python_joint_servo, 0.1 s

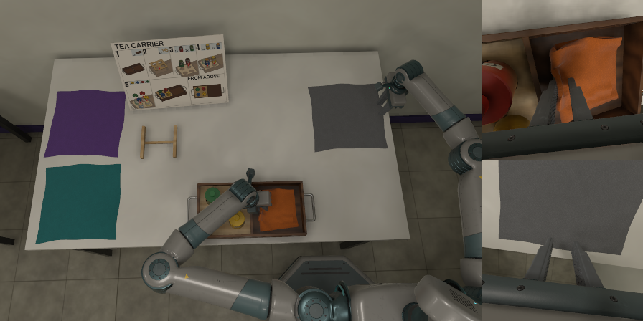R joints 92 10 -96 40 96 -88 -62, 811 -143 73, 0 0 -100, 100 2 0, 35. L joints 94 81 -103 130 96 -70 48, 415 353 34, 0 -29 -96, 2 -96 29, 22. Torso joints 636. Base. Camera 141 436 1417, 32 0 -95, -1 -100 0
right.servo_j([1.608, 0.175, -1.682, 0.692, 1.676, -1.530, -1.078])
right.gripper.move(0.035)
left.servo_j([1.641, 1.415, -1.801, 2.273, 1.669, -1.219, 0.831])
left.gripper.move(0.022)
torso.move(0.636)
base.move(0.000, 0.000, 0.000)

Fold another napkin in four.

right.servo_j([1.609, 0.175, -1.682, 0.693, 1.676, -1.530, -1.078])
left.servo_j([1.659, 1.424, -1.785, 2.273, 1.694, -1.245, 0.824])
